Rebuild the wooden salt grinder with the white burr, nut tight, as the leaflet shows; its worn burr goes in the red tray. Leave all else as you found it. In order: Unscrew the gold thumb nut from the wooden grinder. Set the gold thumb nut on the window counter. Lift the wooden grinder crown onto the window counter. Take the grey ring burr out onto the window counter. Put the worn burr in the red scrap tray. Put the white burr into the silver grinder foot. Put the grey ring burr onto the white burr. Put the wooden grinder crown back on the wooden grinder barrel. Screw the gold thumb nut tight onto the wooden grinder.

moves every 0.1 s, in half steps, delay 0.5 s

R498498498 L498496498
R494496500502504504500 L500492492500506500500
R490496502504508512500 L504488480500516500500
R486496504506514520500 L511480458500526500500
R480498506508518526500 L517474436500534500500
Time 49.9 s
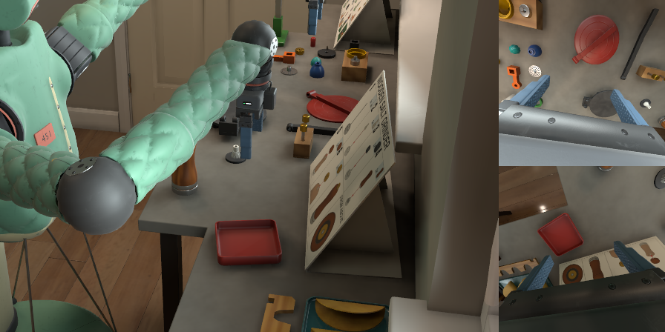C530 R507707622500600500519500598110e445669513 L550701777500600500481500402110e447671846

R474498508508520528500 L517470418500538500500e553456451
R472500510510522530474 L513468408500540498500e553454447
R470502510512522528500 L505468406500540498500e551458447
R468504512514522528500 L501470404500540500500e551460445
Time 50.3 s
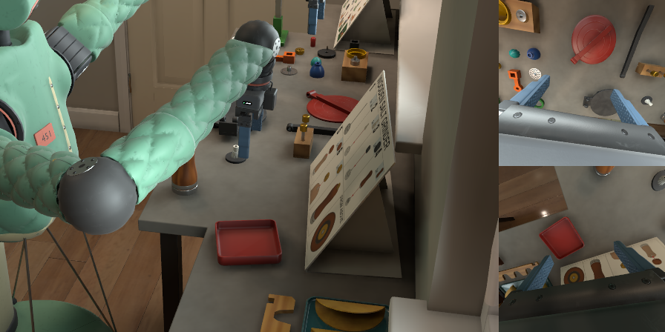C530 R506706622494600502523500597110e446670513 L551700774500600500473500404110e448670845

R468508514514522528500 L496474402500540500500e551466445
R470510514516522528500 L492476402500540500460e547470447
R470512516516522528500 L484480402500540500460e545474447
R468514516518522526500 L478480400498540500460e545476447
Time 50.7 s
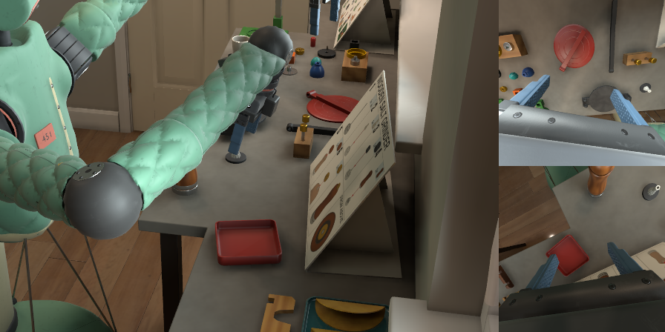C530 R501707624472595512540500592084e447673513 L555694755500600500444500417110e458659834

R468516516520522526500 L474484402498540500500e541478449
R470516516520520524500 L469484406500538500500e539480451
R472520516520520524500 L463488407500538500500e537482451
R472522516522522524500 L457490407500540500500e537482451
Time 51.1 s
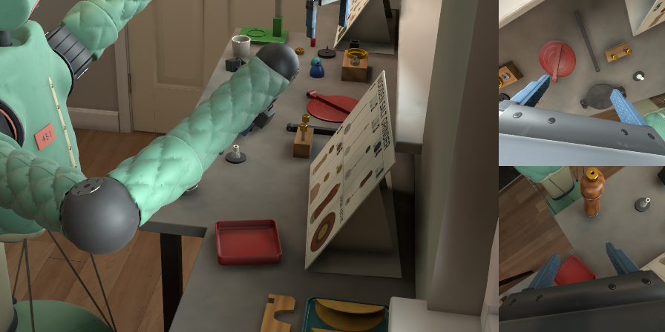C530 R496709627459588525552500585084e447677511 L554690737500600501425500434110e465654827

R472522516524522522500 L453494411500540500460e533486454
R474522518524522522500 L449494411498540500468e533488452
R474524518524522520500 L445498417498540500500e531490454
R476526518526522518500 L443500421500540500500e531490454
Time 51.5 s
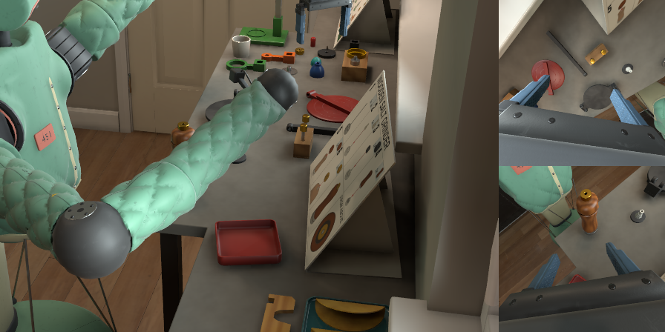C530 R489714631448572545566500575084e442687505 L548687714500600501408500461095e473647815

R476528520526522518500 L437502421500540500500e531492454
R478528518526522518500 L433504425500540500500e529494456
R480526520526522516500 L429508431500540500500e527494458
R482526524528522514500 L425510435498540500500e527496460
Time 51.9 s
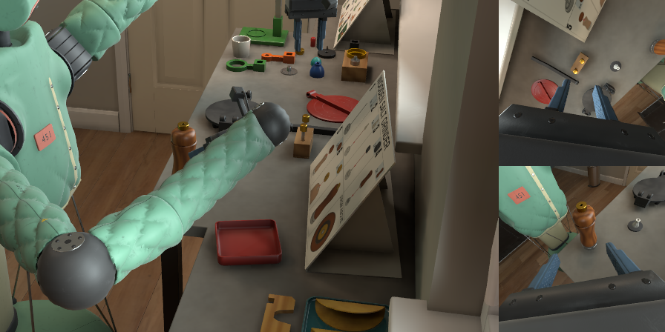C530 R484718635446557562576500565084e438695501 L539686698500600500401500486042e476645809

R484522522524518512500 L421512439498540502500e525498460
R488514518516512508500 L421512445500538502500e525500460
R494504514508508504500 L419516449500538500500e525500460
R498498508504504502500 L413518453498540500500e523500464
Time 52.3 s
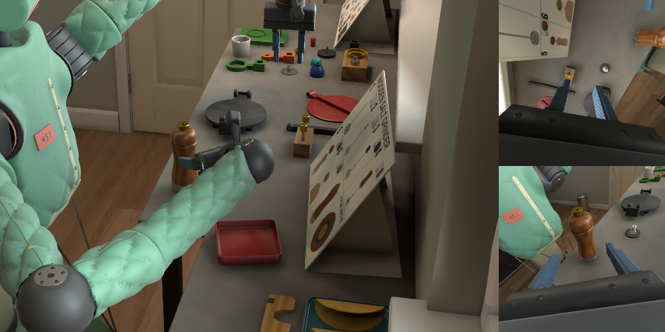C530 R480724638452537579585500552084e431706496 L526688682501600501401501515042e481642801

L411522459498540502500e523502466
L409522465500540502500e523504466
L406526469500540500500e523506466
L410528477500538500500e520508470
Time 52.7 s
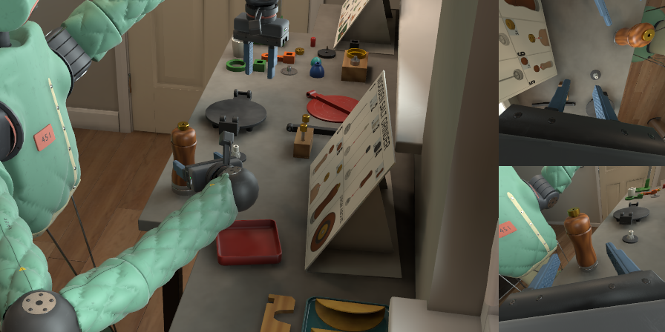C530 R477729643459521589591500542084e424717493 L508691668501600501411500546042e485639792

R498498502 L414530485500540502500e520512474
L416532491500540502500e522514476
L438526497498532500500e518516484
L462520499498524500500
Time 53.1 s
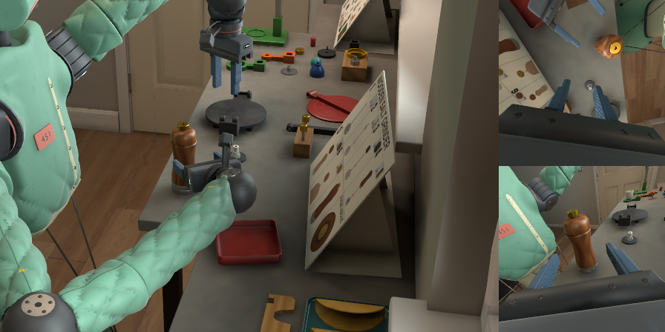C530 R477729643460520589591500541084e424717492 L491696660500600500426500567042e487638787

L482512502500514502500
hold
L498498502
hold
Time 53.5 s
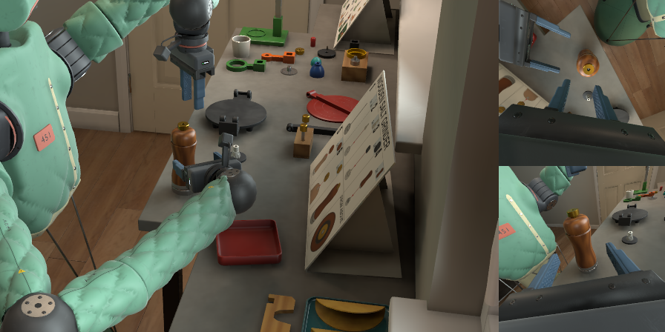C530 R477729643460520589591500541084e424718492 L474703657501600501447500585042e490639782

hold
hold
L498496504
R498496506
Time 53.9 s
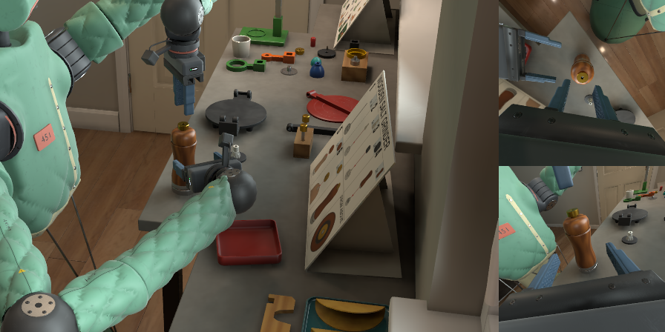C530 R477729643460520589591500541084e424718493 L471705657500600500455500589042e492640780

L496496504
R496496504 L498496504
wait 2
R490506520 L496520500
R479516540 L494542500
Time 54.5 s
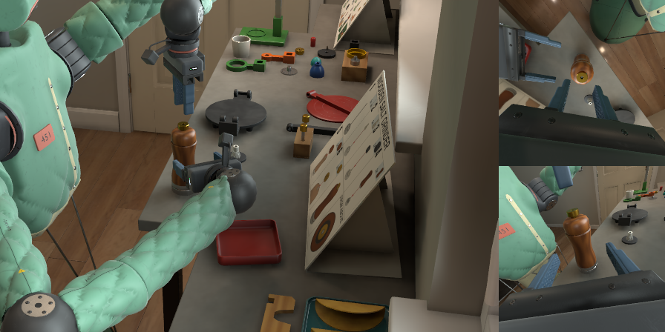C530 R477729643460520589591500541084e424718493 L470705657500600500455500589042e492640780

R471524558e536514521 L496552500498502500500e518526492
R469526564e540512525 L498544502
R469522558 L496530502
R475516544 L496518502
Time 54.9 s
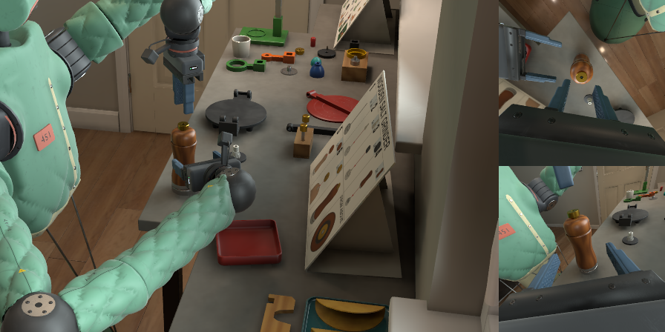C530 R477729643460520589591500541084e425718493 L470705657500600500455500589042e492641780

R486508526
R492504516
hold
hold
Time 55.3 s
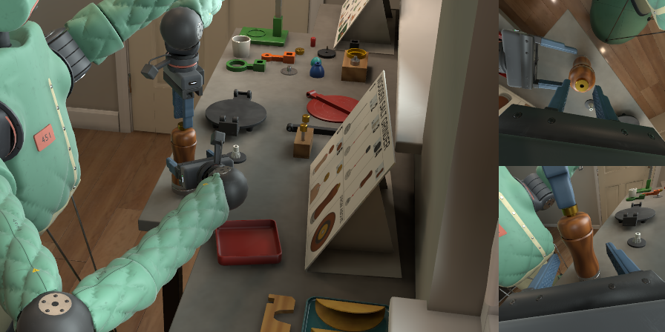C530 R472733653460520589591500541084e430719496 L470714657500600500456500590042e494644780

R500498502500500500460
R498498502500500500460
R498498502500500500460
R498498502500500500479
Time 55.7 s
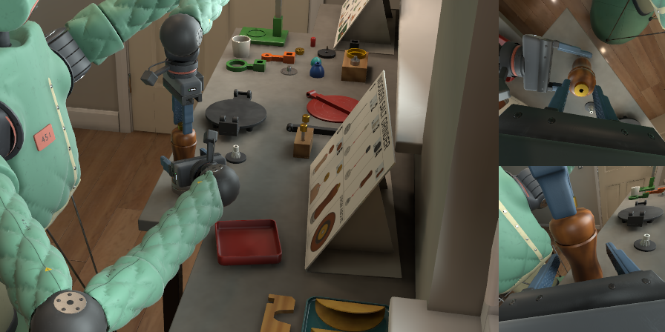C530 R469736660460520589591500541084e434721498 L470717657500600500456500590042e495645779

hold
hold
hold
hold
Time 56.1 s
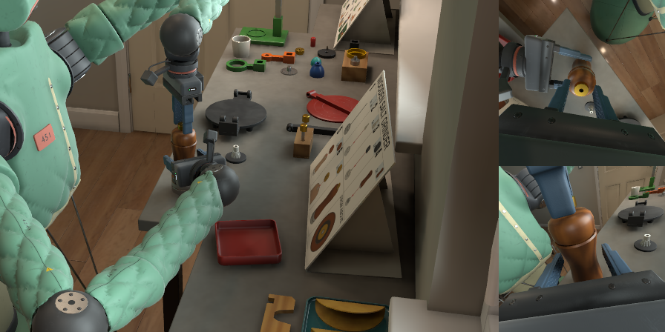C530 R468736660460520589591500541049e434721499 L470717657500600500456500590042e495645779

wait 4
R498500502
hold
hold
hold
L498498500500498500470
hold
L500498500500498500500
L500498502500486500500
L500498502500466500500
L498498502500434500500e486474498
L498498502500406500500
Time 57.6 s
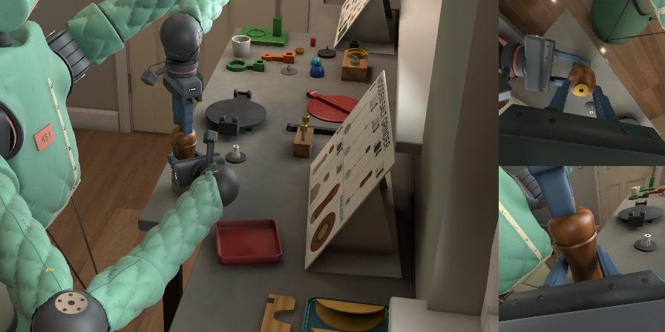C530 R469736660460520589591500541049e434722499 L470717657500600500455500589041e495645779

L498498502500394500500e472452496
L500498502500390500500
L498498504500390500500e464448489
L498498504500390500500
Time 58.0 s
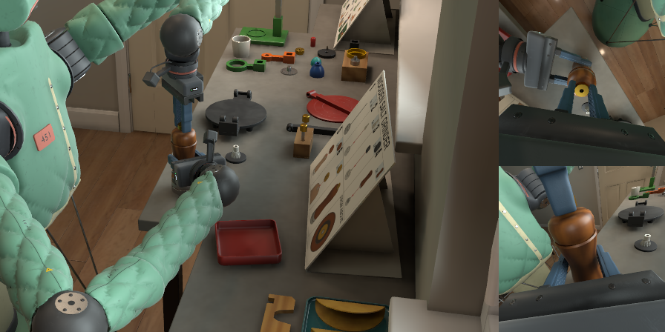C530 R469736660460520589591500541049e434722499 L470717657500600500445500584024e495644779

L498496502500392500500e462448485
L498496502502392500500
L498496502500392500500e458444479
L498496504500390500500
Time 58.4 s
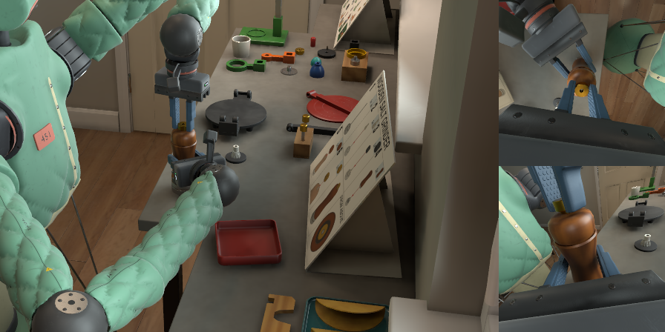C530 R468736660460520589591500541049e434722499 L470717657500600500401500517024e486630778

L498496504500390500500e448440473
L498496502500392500500
L496496502500390500500e443438463
L498496502500390500500
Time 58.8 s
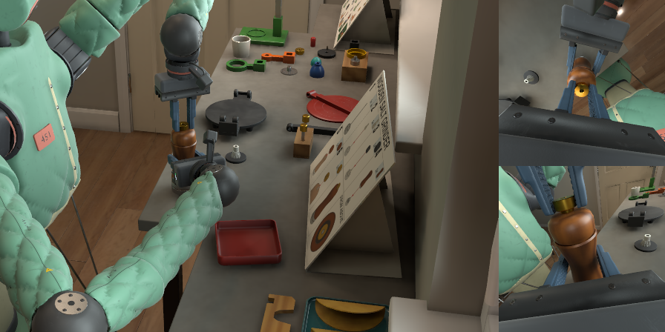C530 R468736660460519589591500541049e434722499 L470717657500600500418500443023e477618775

L498496502500390500500e435438453
L498496502500392500500
L498496502500396498500e447456455
L498496502500404500500e467474467
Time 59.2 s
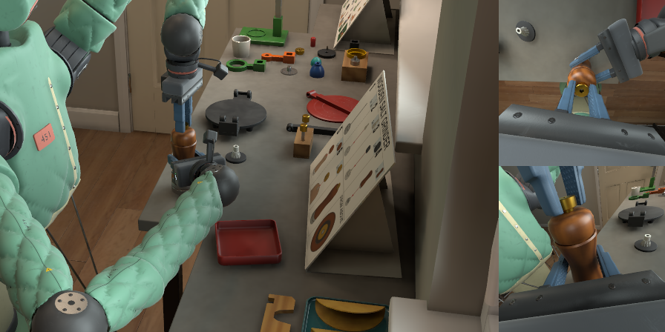C530 R468736660460520589591500541049e434722499 L470717657500600500474500403023e468608771

L498496502500434500500
L498496502500472500500
hold
hold
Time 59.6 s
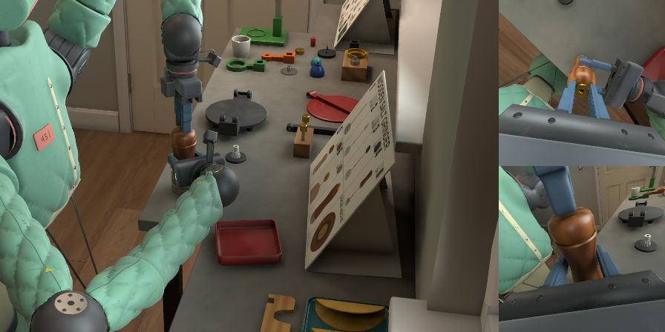C530 R468736660460519589591500541049e434722499 L470717657500600500551500414023e453595763

L498496502500500500510e520510502
Le528516506
hold
hold
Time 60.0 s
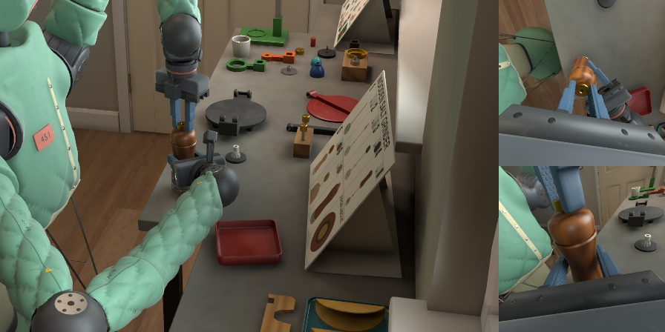C530 R468736660460519589591500541049e434722499 L470717657500600500585500448023e446590758

L498498502500514500500e538526515
L498498502500544500500
L502500504498570500500
R500500502 L500498504500588500500
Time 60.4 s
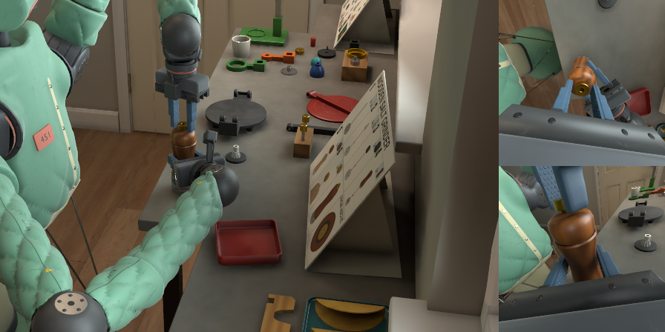C530 R468736660460520589591500541049e434722499 L470717657500600500585500448033e447591760

L498498502500602500500e580566531
L498498502500610500500
L498498502500612500500e574572527
L498500502500612500500
